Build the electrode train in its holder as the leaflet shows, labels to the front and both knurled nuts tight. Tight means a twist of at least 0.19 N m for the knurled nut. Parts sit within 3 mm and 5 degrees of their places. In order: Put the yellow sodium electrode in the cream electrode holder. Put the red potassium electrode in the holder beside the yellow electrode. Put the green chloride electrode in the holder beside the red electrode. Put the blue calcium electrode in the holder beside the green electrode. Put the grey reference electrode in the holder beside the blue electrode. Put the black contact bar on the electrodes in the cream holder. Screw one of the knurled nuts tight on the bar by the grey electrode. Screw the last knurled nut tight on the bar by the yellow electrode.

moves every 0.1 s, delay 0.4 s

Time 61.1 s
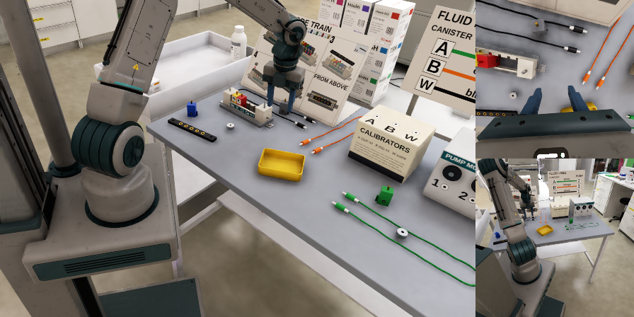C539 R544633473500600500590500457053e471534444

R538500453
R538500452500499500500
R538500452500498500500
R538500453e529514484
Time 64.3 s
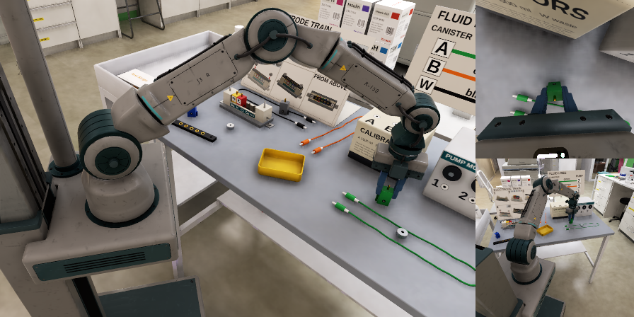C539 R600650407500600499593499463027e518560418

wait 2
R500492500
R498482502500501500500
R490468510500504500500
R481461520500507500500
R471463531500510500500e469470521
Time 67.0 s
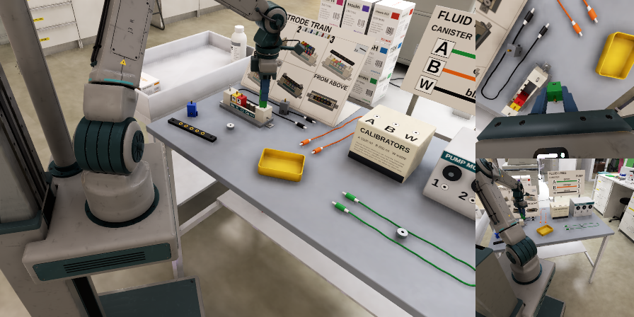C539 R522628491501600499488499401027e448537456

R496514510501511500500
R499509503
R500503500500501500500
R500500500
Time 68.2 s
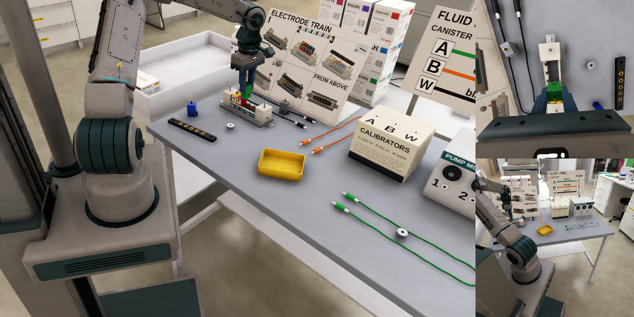C539 R514637510499600500431499427027e443549467

R501515499
R500514499
R500509500
hold
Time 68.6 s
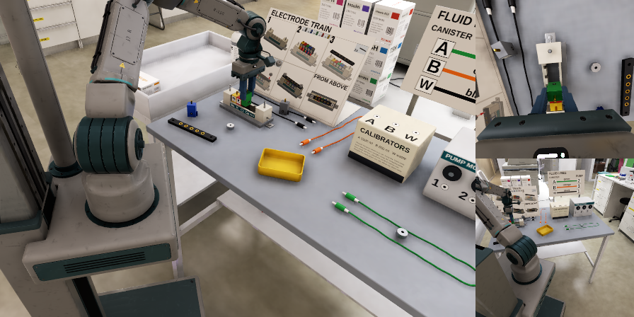C539 R514643510499600500431499427027e444551469

hold
R500501500500500500515
R500501500500500500513
hold
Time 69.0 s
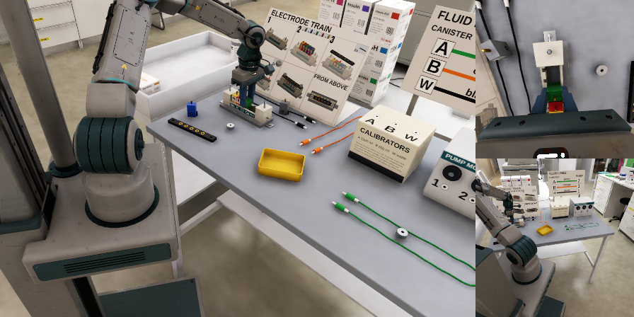C539 R514648510499600500431499427027e445553470

hold
R499495500
R500488500
R498478500500497500512e494491494
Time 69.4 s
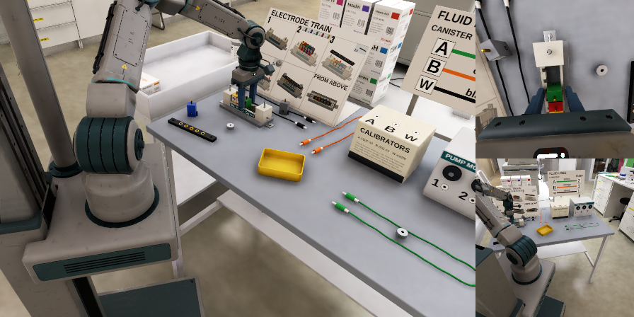C539 R514648510499600499431499427040e445553470

R494468499500491500500e491484489
R485468499500480500500e489479484
R477479497500468500500e488477481
R470492497500458500500e488478480
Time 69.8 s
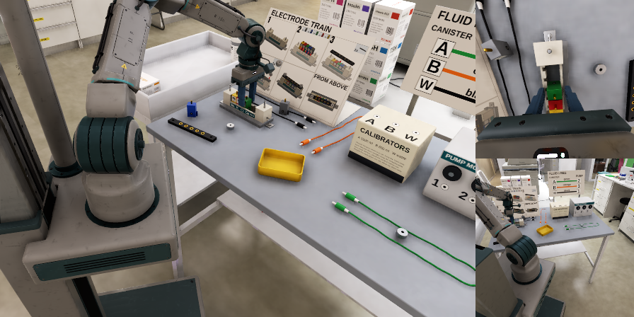C539 R513643510499600500433499426042e444551469

R467498497500452500500e489478479
R466499496500450500500e491479479
R465499496500450500500
R465500496500450500500
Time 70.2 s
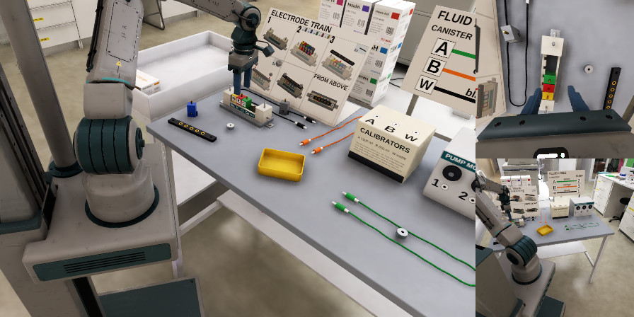C539 R506634509500600500462500407052e439541461

R465500496500450500500
R465500496499450500500
R465500496499450500500e496488482
R466502497500453500500e496491486
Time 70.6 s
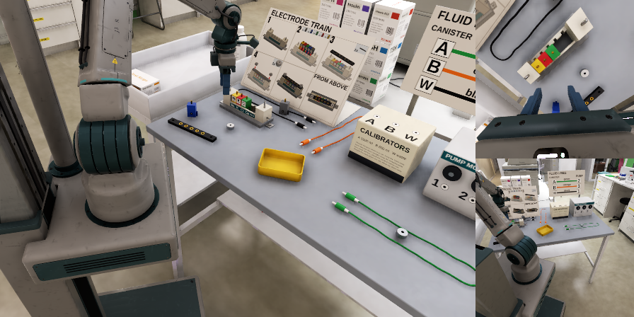C539 R491634507500600500535500406052e436532451

R470507497500458500500e498494490
R478512497500468501500e500498497
R488515498500482501500e501502503
R495512500500493500500
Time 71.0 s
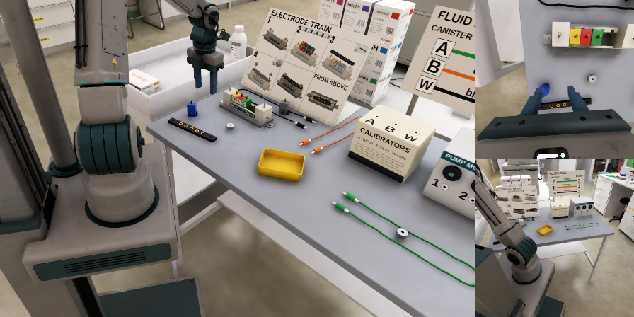C539 R477634505500600500589499455052e435527443

R499506500
hold
hold
R500506500
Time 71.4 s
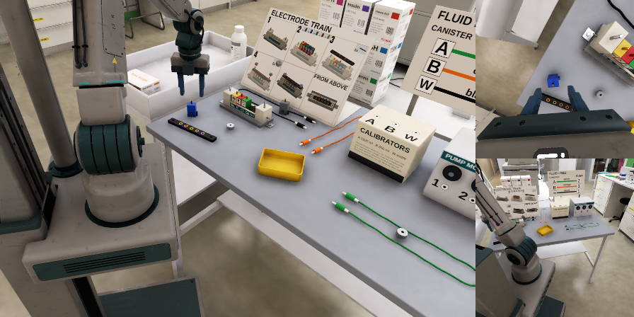C539 R468640504500600500600500494052e435527443

R500512501
R500518501
R500520501
R500518500
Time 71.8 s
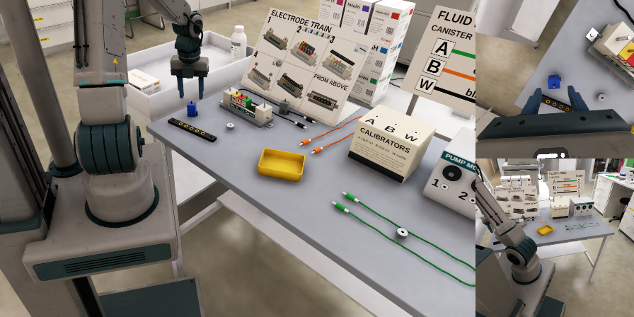C539 R468640504500600500600500494052e435527444

R500513500
R500507499
hold
R500500500
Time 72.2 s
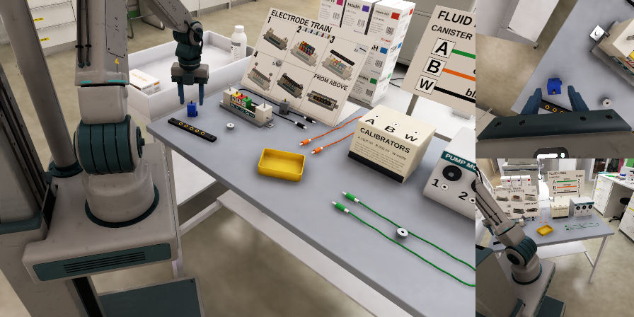C539 R468649504500600500600500493052e436530449

R500500500500501500460
R500500500500501500460
R500500500500500500466
hold
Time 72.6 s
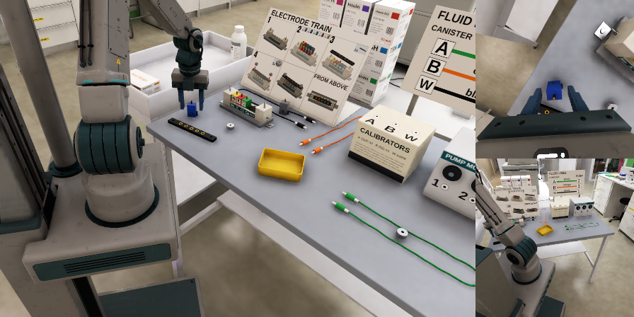C539 R468651504500600500600500493052e436531450

hold
hold
hold
hold
R500491500
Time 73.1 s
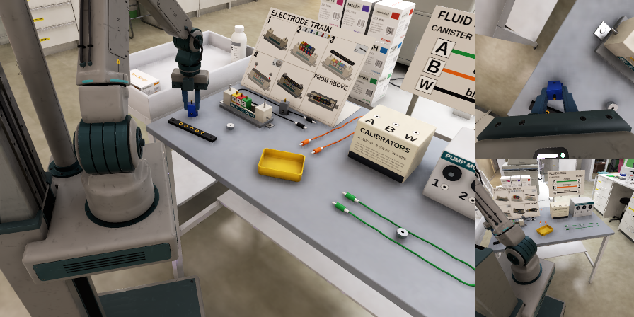C539 R468651504500600500600500493027e436531450

R501480500
R504464500500498500500
R510453500500494500500
R525456500500487500500e509489483
R540467500500480500500
R553483501499474500500
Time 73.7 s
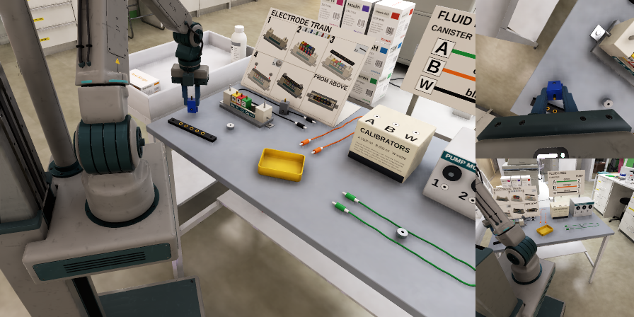C539 R469642504500600500600500494027e436528445

R561494500500470500500
R564500500500468500500
R563501500500468500500e535515513
R554505500500472500500e531516513
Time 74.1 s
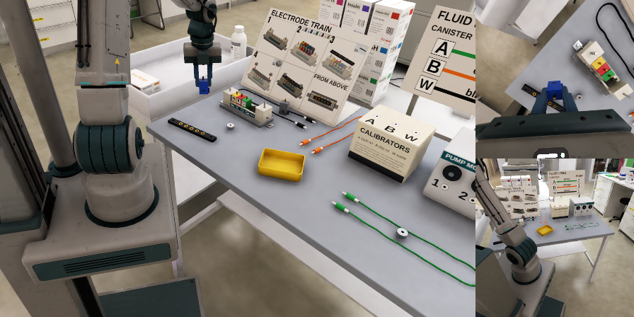C539 R485628505500600500598500522027e443525441

R543510500501478499500
R527515500501486499500
R513516499500494500500
R504510500500498500500
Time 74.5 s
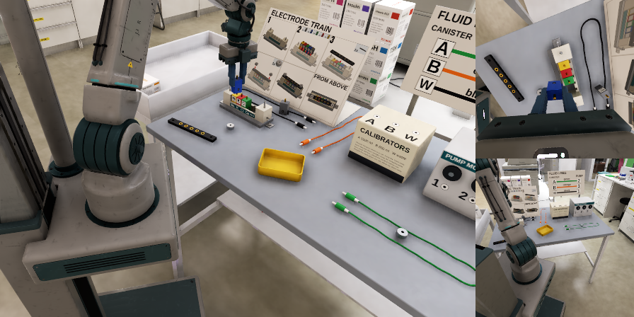C539 R511628506500600499578501562027e458531447

hold
hold
hold
R500504499
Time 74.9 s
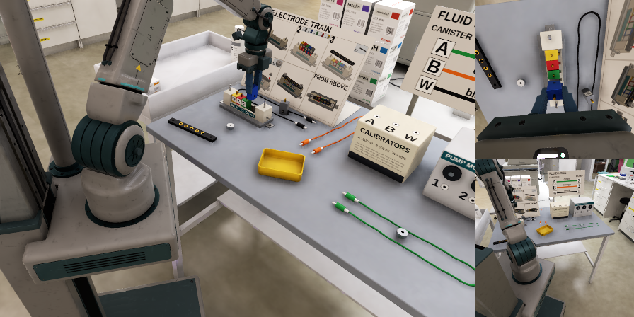C539 R518634506500600500569500572027e464535450

R500510499
R500516499
R499519499
R499518499
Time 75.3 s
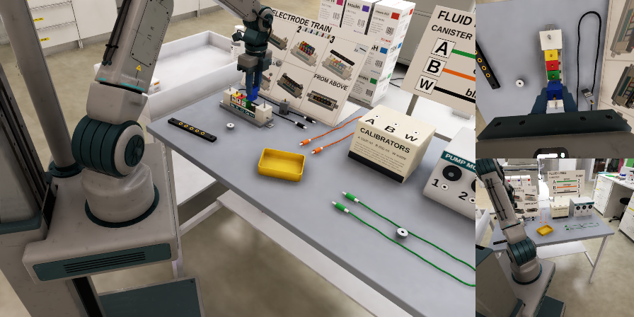C539 R518635506500600500569500572027e465535450

R500516500
R501514500
R500514499
R500509500
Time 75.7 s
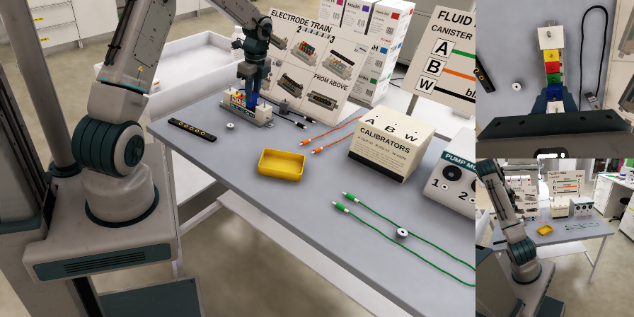C539 R518642505500600500569500572027e466538452

hold
R500500500
hold
R500500500500500500514
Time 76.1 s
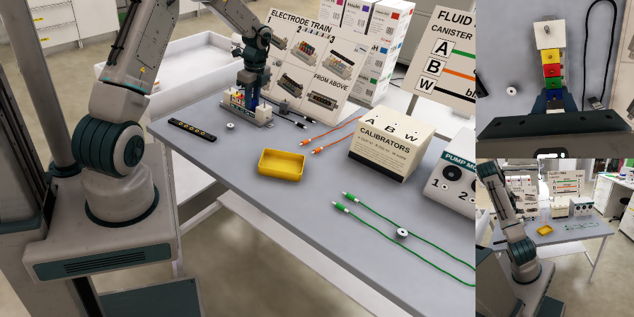C539 R518648506500600500569500572027e467540454

R500500500500500500513
hold
hold
R500498499
R500491500
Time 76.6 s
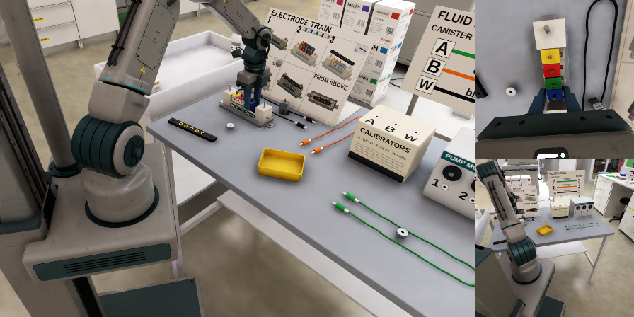C539 R518648506500600500569500572040e467540454

R501482500500502500512e493494497
R505471501500508500500
R512466503500516500500
R525475505500530500500
R534488507500542500500
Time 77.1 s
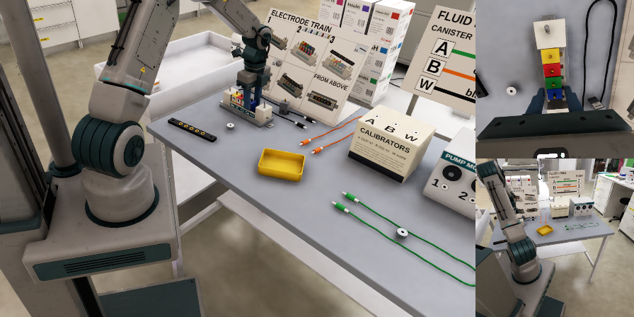C539 R518645506500600500569500572041e466538453

R540498509500549500500
R541501508500551500500e517530521
R538505507500549500500e518532520
R532510507500542500500e518530516
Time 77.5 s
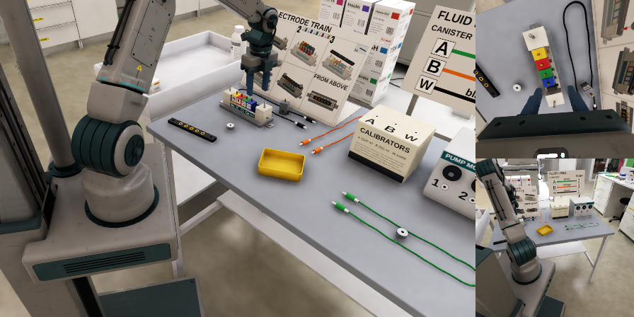C539 R528633508500600500593500537052e467540454

R522514504500527500500
R511515501500513499500
R503510501501505499500
hold
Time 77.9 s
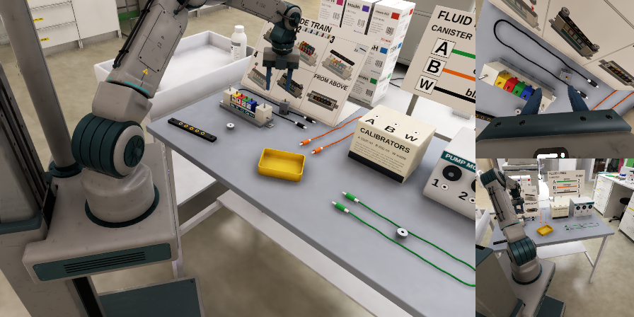C539 R543635512500600499595500468052e475553463

hold
hold
R500505500
R500512499
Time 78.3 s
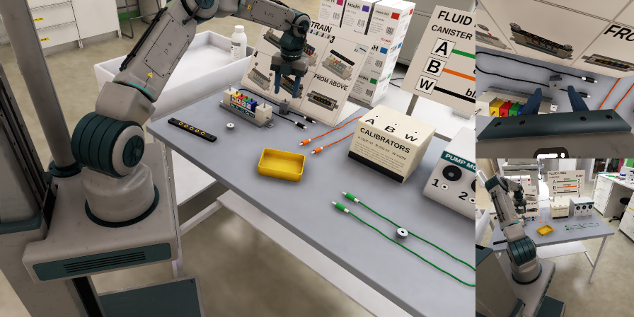C539 R546640513500600500590500456052e477557464

R501518499
R501520500500501500500
R500519500
R500514499
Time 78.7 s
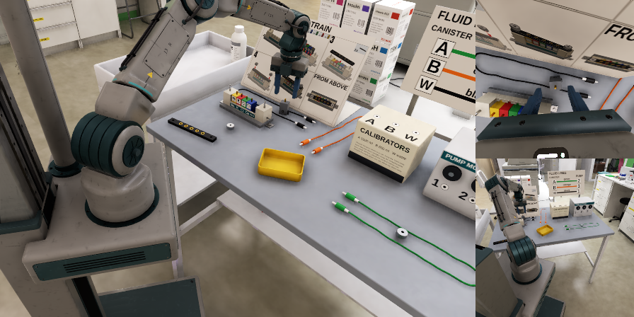C539 R546642512500600500590500456052e477558465

R500507499
hold
hold
R500500500500500500460
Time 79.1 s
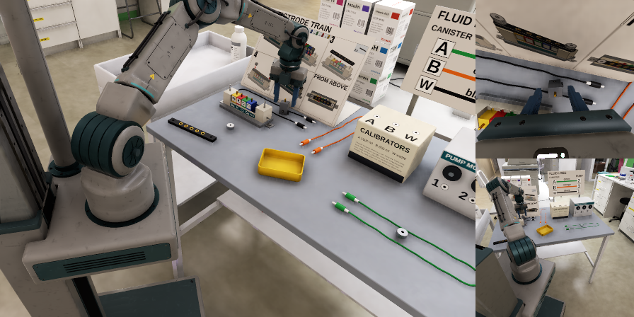C539 R546649513500600500590500456052e478561466

R500500500500500500460
R500500500500500500469
hold
hold
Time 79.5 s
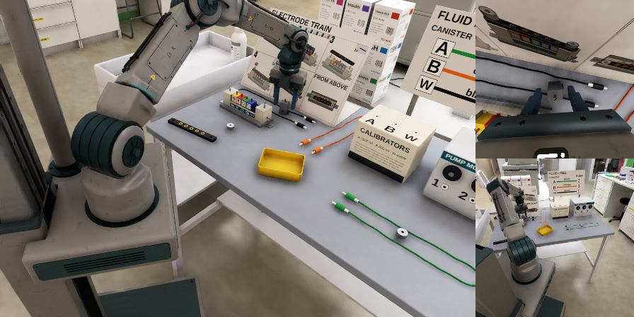C539 R546650512500600500590500456047e479561466

hold
R500493500
R500484500
R499469499500498500500
R496458498500494500500e492483492
R489456496500484500500
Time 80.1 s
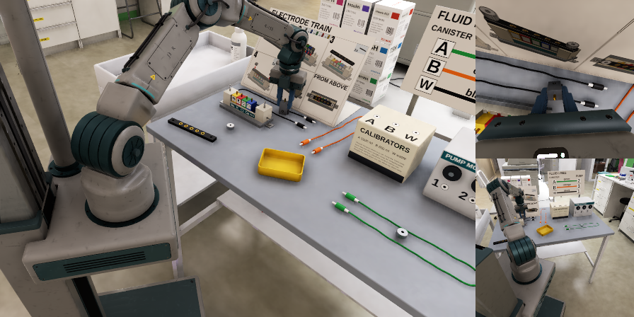C539 R546650513500600500590500455027e479561466

R482462494500473500500
R474476490500463500500
R470489488499456500500
R467497487499453500500e483473482
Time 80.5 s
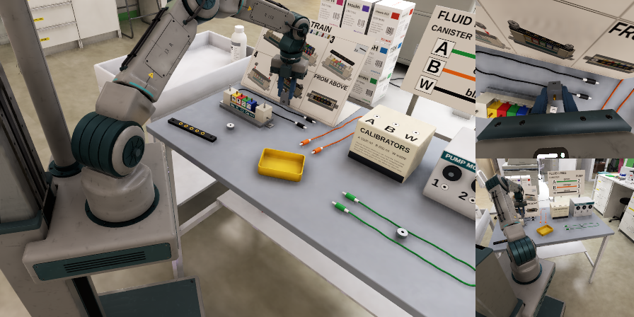C539 R545636512500600500592500462027e475553462

R468500487499453500500e484476482
R471506488500458500500e489481483
R476511490500465500500e494487487
R486514494500478500500
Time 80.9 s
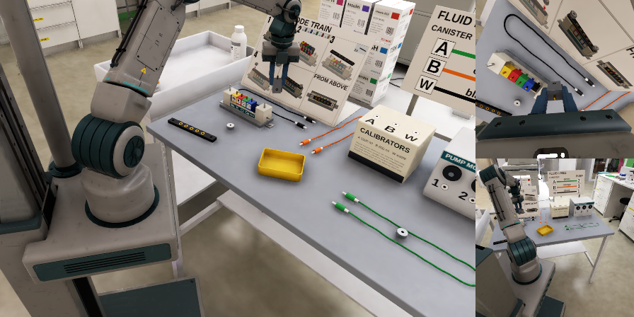C539 R532628506501600500596500527027e468540453

R493513498500490500500
R498509499
hold
hold
